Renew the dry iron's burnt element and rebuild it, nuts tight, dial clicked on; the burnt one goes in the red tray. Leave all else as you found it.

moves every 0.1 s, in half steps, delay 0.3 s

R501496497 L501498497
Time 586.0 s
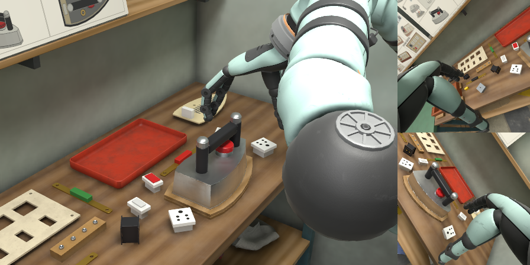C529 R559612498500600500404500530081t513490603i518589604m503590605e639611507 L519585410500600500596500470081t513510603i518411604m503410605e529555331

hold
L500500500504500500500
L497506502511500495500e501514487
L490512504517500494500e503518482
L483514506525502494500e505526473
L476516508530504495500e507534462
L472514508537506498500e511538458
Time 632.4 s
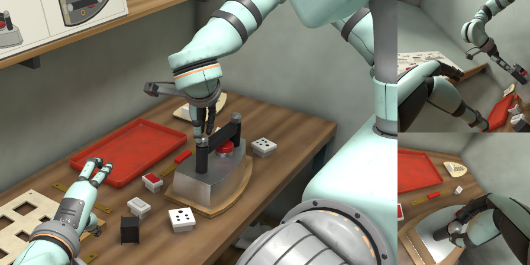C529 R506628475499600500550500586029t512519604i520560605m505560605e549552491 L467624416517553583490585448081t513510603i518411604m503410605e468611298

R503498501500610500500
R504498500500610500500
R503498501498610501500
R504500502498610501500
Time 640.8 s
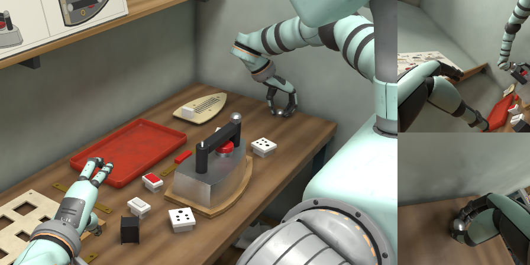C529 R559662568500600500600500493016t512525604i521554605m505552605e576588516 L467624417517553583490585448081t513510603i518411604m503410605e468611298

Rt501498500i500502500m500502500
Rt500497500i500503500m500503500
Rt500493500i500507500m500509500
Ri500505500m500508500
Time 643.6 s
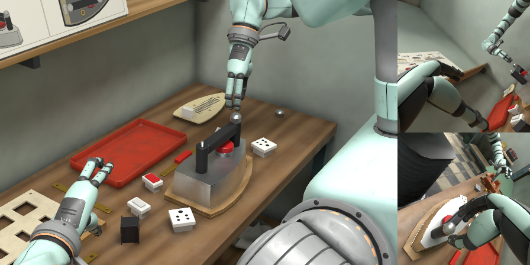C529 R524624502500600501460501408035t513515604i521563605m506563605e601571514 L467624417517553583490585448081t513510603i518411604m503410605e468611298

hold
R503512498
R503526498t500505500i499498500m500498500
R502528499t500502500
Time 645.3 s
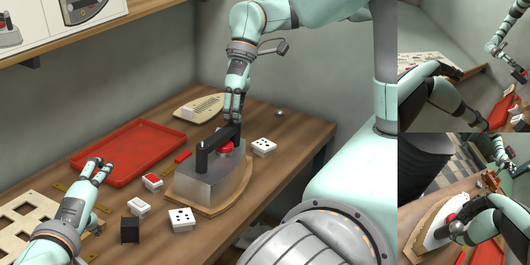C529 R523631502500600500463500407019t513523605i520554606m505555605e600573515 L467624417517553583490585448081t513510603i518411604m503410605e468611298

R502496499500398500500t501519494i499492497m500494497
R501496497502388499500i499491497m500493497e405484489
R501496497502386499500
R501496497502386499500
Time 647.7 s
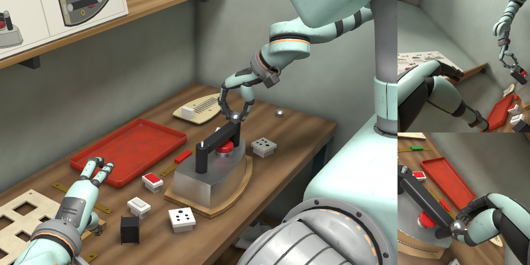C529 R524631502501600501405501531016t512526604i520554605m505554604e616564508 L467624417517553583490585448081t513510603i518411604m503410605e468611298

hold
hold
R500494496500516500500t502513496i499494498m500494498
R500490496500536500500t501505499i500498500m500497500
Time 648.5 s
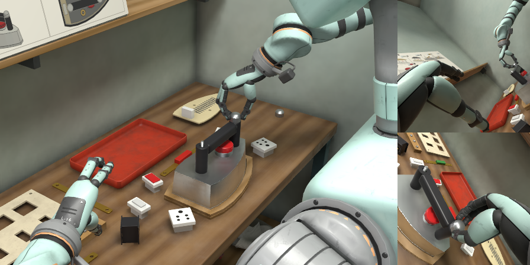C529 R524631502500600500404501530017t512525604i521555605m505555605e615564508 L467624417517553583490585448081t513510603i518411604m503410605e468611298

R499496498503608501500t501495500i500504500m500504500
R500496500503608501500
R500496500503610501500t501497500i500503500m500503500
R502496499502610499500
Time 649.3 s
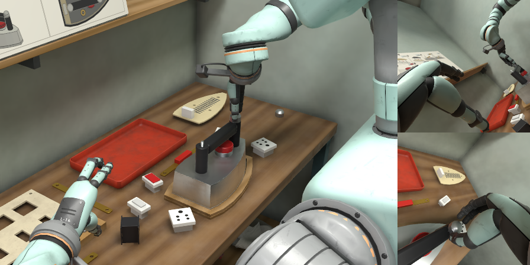C529 R523629502500600499533501595028t513519604i520559605m505559605e576553505 L467624417517553583490585448081t513510603i518411604m503410605e468611298

R504498500502606499500
R504498500500606500500
R503498501500606500500
R503498501500606500500
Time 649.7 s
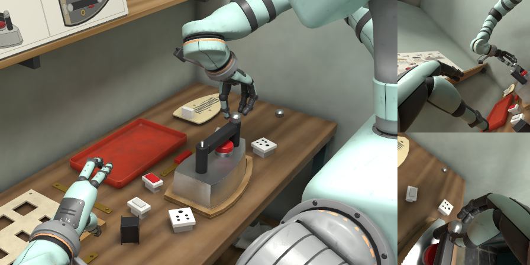C529 R523629501500600500592500540028t513519604i520560605m505560605e567558505 L467624417517553583490585448081t513510603i518411604m503410605e468611298

R503498501500606500500
R503498501501604502500
R504498500501606502500e554538525
R504498500500606500500
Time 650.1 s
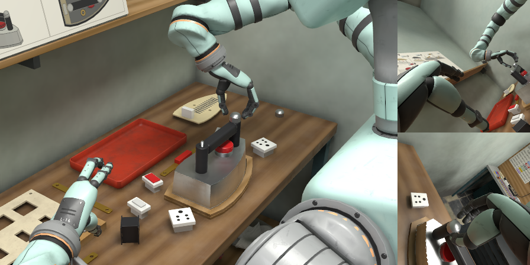C529 R523629501500600500592500461028t513519604i520560605m505560605e571568510 L467624417517553583490585448081t513510603i518411604m503410605e468611298

R503498501499606503500
R503498501499606503500
R504504500499606503500
R503510498499600503500
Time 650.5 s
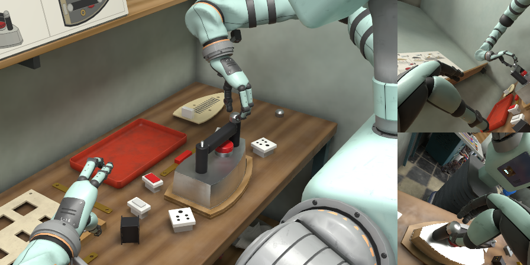C529 R523629502501600501535500406028t513519604i520560605m505560605e585575515 L467624417517553583490585448081t513510603i518411604m503410605e468611298

R501504497499562503500
R501498497499522503500
hold
hold
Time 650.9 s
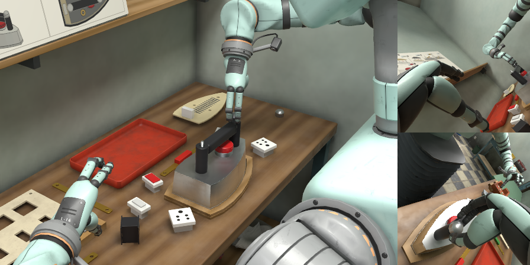C529 R524631502501600500462500407028t513519604i520560605m505560605e601576515 L467624417517553583490585448081t513510603i518411604m503410605e468611298

R500498500501496502500t500502500i500498500m500499500
R500498500503494501500t500504500i500496500m500496500
R502498499503492501500
R502498499500486500500t500504500i500496500e484498501
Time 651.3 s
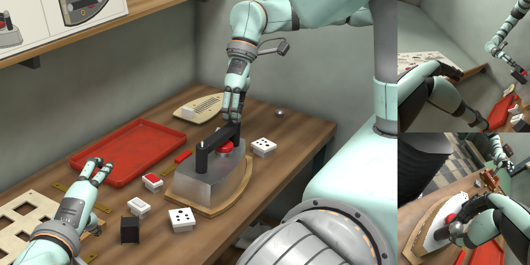C529 R523631502500600500458500409028t513519604i520560605m505560605e601576515 L467624417517553583490585448081t513510603i518411604m503410605e468611298

R502498499500472500500t500498500i500496500m500496500
R501498497500456500500i500496500
R501498497500426500500i500501500m500496501
R502498499502400499500t500504500i499499500m500501500
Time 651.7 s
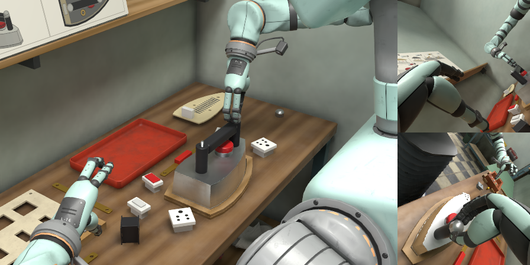C529 R523631502500600500467500405021t513522604i520555605m505556605e598576515 L467624417517553583490585448081t513510603i518411604m503410605e468611298

R500498500502388499500t501510498i499497499m500499499e405484489
R502496499502386499500t501516496i499493498m500496497
R502496499502386499500t501515496i499492498m500495498
R502496499502384499500i499490497m500494498
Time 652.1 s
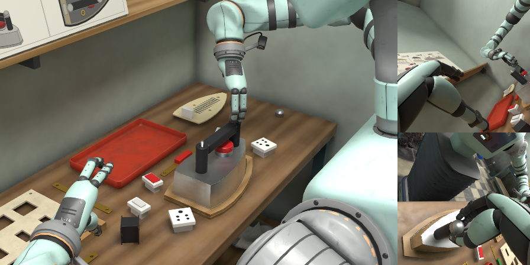C529 R523631502499600500528501404020t513522604i520555605m505554605e583575515 L467624417517553583490585448081t513510603i518411604m503410605e468611298

R503494498502384499500
R503496498502384499500
R502496499502384499500
R501494502502386499500
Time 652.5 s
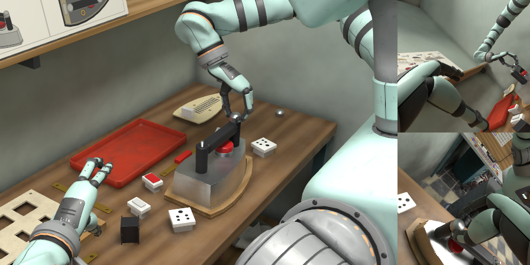C529 R523631502499600500591501459016t513526604i520555605m505553604e569567510 L467624417517553583490585448081t513510603i518411604m503410605e468611298

R501496502503386501500
R500496500503384501500
R500494500500384500500
R500496500500386500500
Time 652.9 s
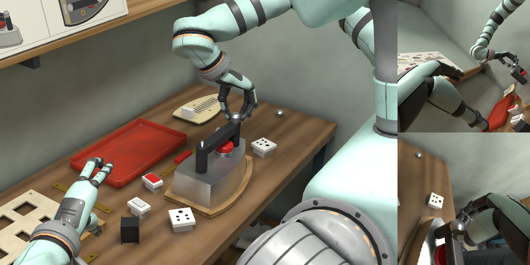C529 R523631502500600500590500543016t512526604i520554605m505553605e568558505 L467624416517553583490585448081t513510603i518411604m503410605e468611298

R500496500500386500500
R500494500500386500500t504513496
R500494500498386501500
R499496498498386501500
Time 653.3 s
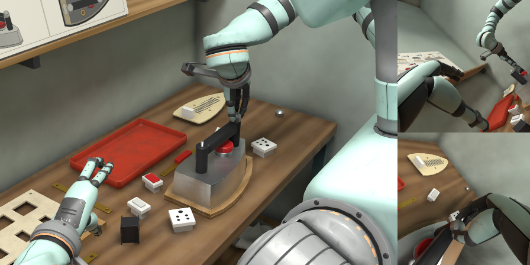C529 R523631502501600501524499597016t511526604i520554605m505553605e580553506 L467624417517553583490585448081t513510603i518411604m503410605e468611298

R501496497498386501500
R501496497498388501500
R500496496498388501500
R500496496498394501500e547516492
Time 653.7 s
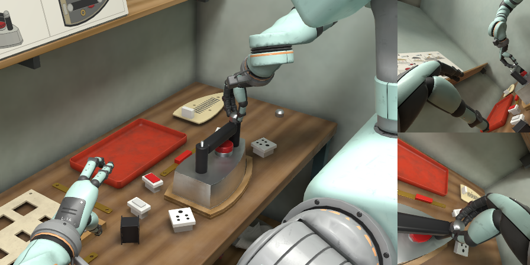C529 R523631502501600500441500581016t511525604i520554605m505553604e604560509 L467624417517553583490585448081t513510603i518411604m503410605e468611298

R500494496499432503500t505514496
hold
R500494496501496502500
hold
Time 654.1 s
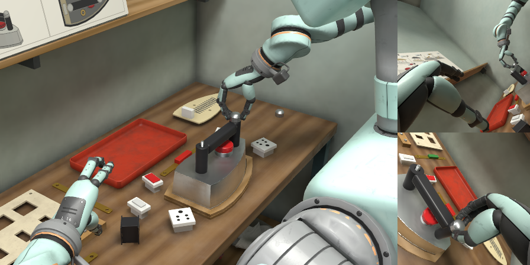C529 R523631502501600500401501516016t512525604i520553605m505552604e616564508 L467624417517553583490585448081t513510603i518411604m503410605e468611298

R500494496500502500500t503512496i499494498m500497498
R500494496502514499500t501505499i500498500m500499500
R500492496502532499500t500499500i500501500m500501500
R500488496499562498500t500499500i500501500m500501500
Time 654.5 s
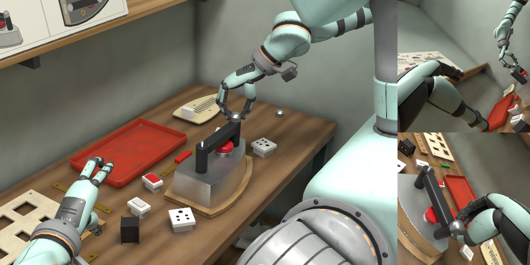C529 R523631502499600500401499511016t513524604i520553605m505552604e617565508 L467624417517553583490585448081t513510603i518411604m503410605e468611298

R500486496500592500500t501498500i500502500m500502500
R500488496503606501500t501498500i500503500e418462505
R499492498503610501500t501496500i500504500m500503500e396452500
R500496500503610501500t500497500m500503500e384454493
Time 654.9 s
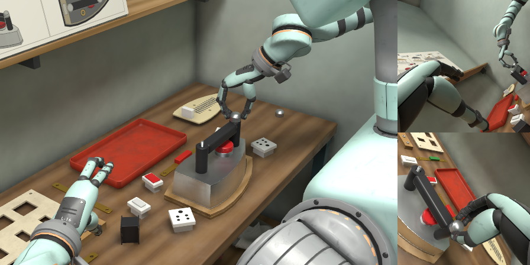C529 R523630502501600499410501544020t512522604i520555605m505554605e612562509 L467624417517553583490585448081t513510603i518411604m503410605e468611298

R500496500503610501500i500503500m500504500
R502496499503610501500
R501496497503610501500m500502500
R501496497502610499500
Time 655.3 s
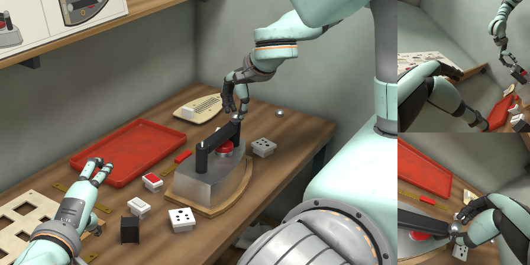C529 R523629502500600499470501595026t513519604i520558605m505557605e590553507 L467624417517553583490585448081t513510603i518411604m503410605e468611298

R502498499502608499500
R502498499502608499500
R502498499502608499500
R502498499502606499500
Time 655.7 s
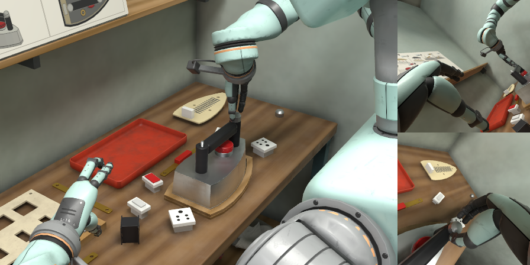C529 R523629502500600499550501587028t513519604i520560605m505560605e573553505 L467624417517553583490585448081t513510603i518411604m503410605e468611298

R503498501500606500500
R504498500501606502500
R504498500500604500500
R503498501500604500500
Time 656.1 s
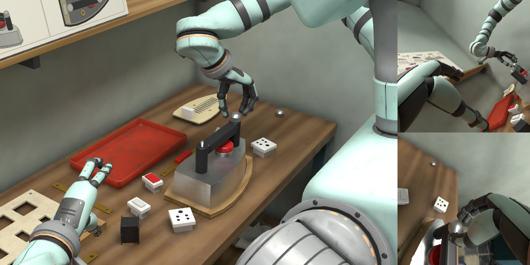C529 R523629502500600500597500523028t513519604i520560605m505560605e567560506 L467624416517553583490585448081t513510603i518411604m503410605e468611298

R503498501501606502500
R503498501499606503500
R504498502499606503500
R504498500498606501500e573526518
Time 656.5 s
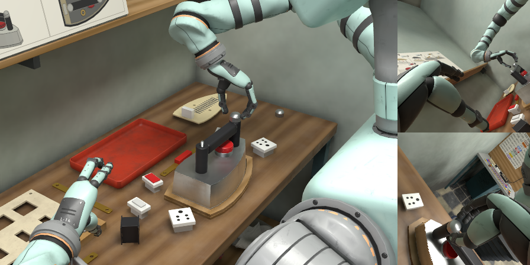C529 R523629502500600501584500445028t513519604i520560605m505560605e573569512 L467624417517553583490585448081t513510603i518411604m503410605e468611298

R504498500498608501500
R502504499501608502500
R502508499501602502500
R502504496499566503500
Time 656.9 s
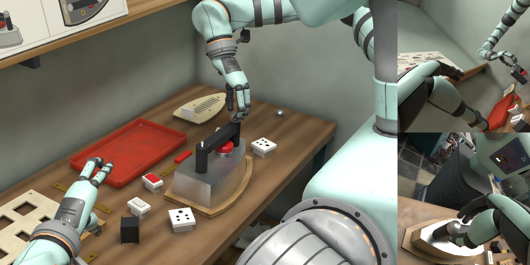C529 R523629502501600501518500402028t513519604i520560605m505560605e589575515 L467624417517553583490585448081t513510603i518411604m503410605e468611298

R501500497
hold
hold
R503498498501498502500t500502500i500498500m500499500
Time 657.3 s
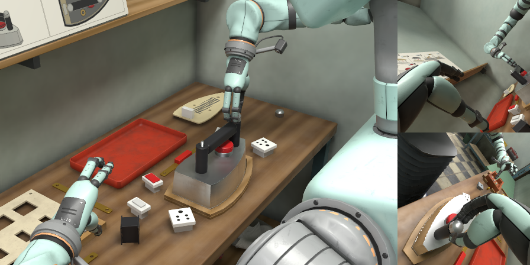C529 R523630502501600500459501409028t513519604i520560605m505560605e601576515 L467624417517553583490585448081t513510603i518411604m503410605e468611298

R504498500501496502500t500505500i500495500m500496500
R504498500501492502500i500495500
R502498499500486500500t500504500i500495500m500496500
R501498497500472500500t500499500i500495500m500496500
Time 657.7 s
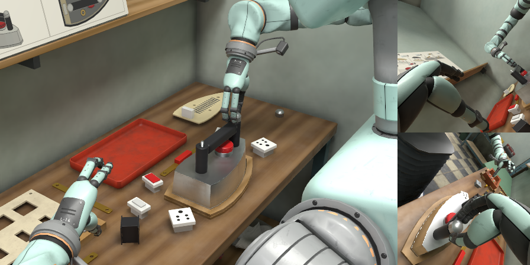C529 R523631502500600501460501409027t513520604i520559605m505559605e601576515 L467624417517553583490585448081t513510603i518411604m503410605e468611298

R501498497500456500500m500496500
R501498497500426500500t501505499i499498499m500499500e430494502
R502498499502400499500t501512497i499495498m500497498
R500496500502388499500t501517495i498493497m500495497
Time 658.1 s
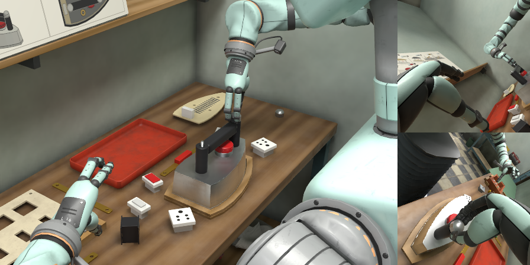C529 R523631502500600500475500403020t513522605i520554606m505554605e596577516 L467624417517553583490585448081t513510603i518411604m503410605e468611298

R502496499502386499500i499492497
R501496497502386499500t500514496i499491498m500493498
R501494497502386499500
R501494497502384499500
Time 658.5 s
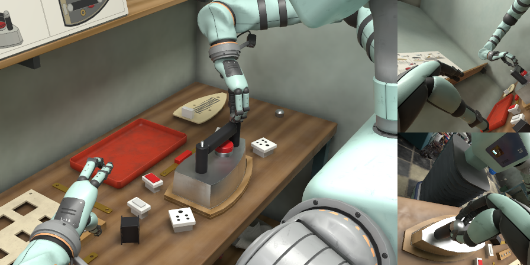C529 R523631502499600500548500412016t514525604i520554605m505554604e579573514 L467625417517553583490585448081t513510603i518411604m503410605e468611298

R502496499502384499500i498491497
R502496499503384501500
R502496499503384501500
R500496500502384499500
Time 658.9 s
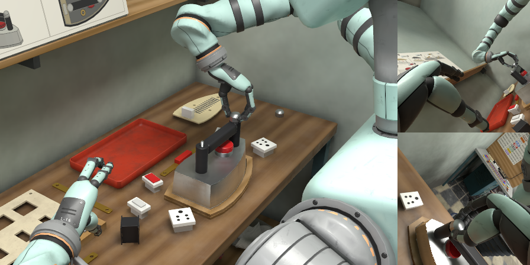C529 R523631502500600500598500480016t513525604i521554606m505553605e568564508 L467624417517553583490585448081t513510603i518411604m503410605e468611298

R500496500500386500500
R500496500501386502500
R502496499501384502500
R502496499500386500500
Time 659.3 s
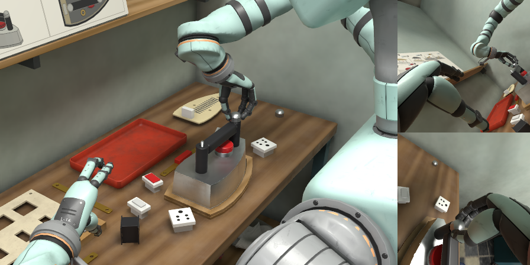C529 R523631502500600500579500562016t513525604i520553605m505554605e570556505 L467624417517553583490585448081t513510603i518411604m503410605e468611298

R502496499500386500500
R502494499498386501500
R501496497498388501500
R501496497500388500500
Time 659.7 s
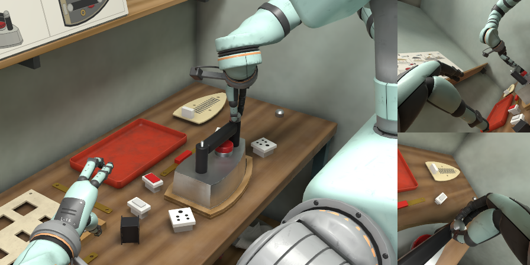C529 R523631502500600501503499600016t512525604i520553605m505554605e586554507 L467624417517553583490585448081t513510603i518411604m503410605e468611298

R501496497500386500500
R501496497500388500500
R501496497498396501500e547516492
R501494497498432501500
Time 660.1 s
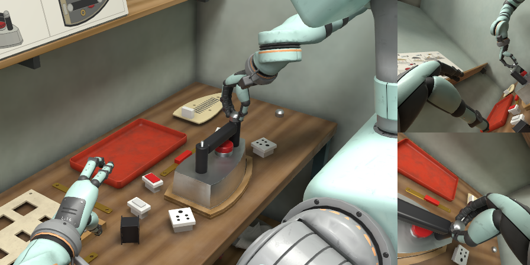C529 R523631502501600501426500567016t511525604i520553605m505554605e610562509 L467624417517553583490585448081t513510603i518411604m503410605e468611298

hold
hold
hold
R501494497500516500500t502508498i499496499m500496498
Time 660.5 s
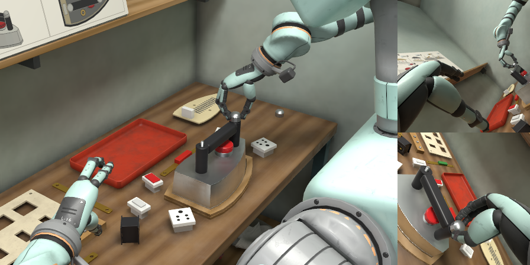C529 R523631502500600501401500511016t512524604i520552605m505553605e616564508 L467624417517553583490585448081t513510603i518411604m503410605e468611298

R501492497500536500500t500501500i500499500m500499500
R501488497500566500500t500499500i500501500m500501500
R501484497500592500500t500499500i500502500m500502500
R502486499501606502500t500498500i500502500e421458502
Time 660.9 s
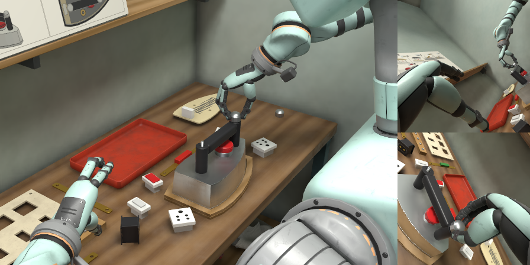C529 R523631502500600501402500519016t512524604i520553605m505553605e616564508 L467624417517553583490585448081t513510603i518411604m503410605e468611298

R502494499501610502500t500497500i500503500m500503500
R500498500500610500500t501496500i500505500m500505500
R500498500502608499500
R502496499502608499500
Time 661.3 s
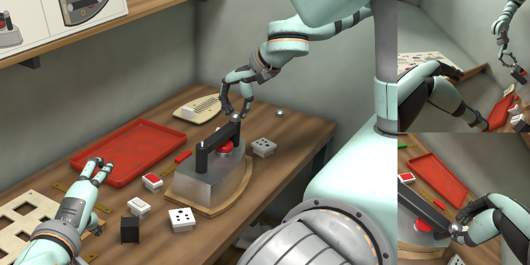C529 R523629502500600500436500577020t511522604i521555605m505555605e602557509 L467624417517553583490585448081t513510603i518411604m503410605e468611298

R503496498502608499500
R503498498502610499500
R502498499499610498500i500501500
R502498499499608498500
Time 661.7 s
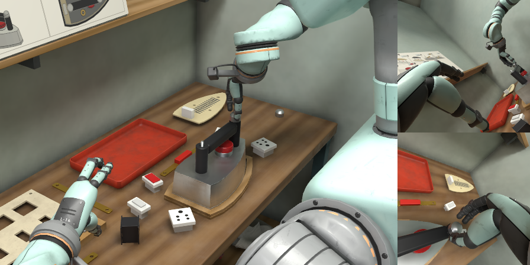C529 R523629502499600500512500599028t512519604i520559605m505560605e580552506 L467624417517553583490585448081t513510603i518411604m503410605e468611298

R502498499500606500500
R503498498500606500500
R504498500500606500500
R503498501500606500500
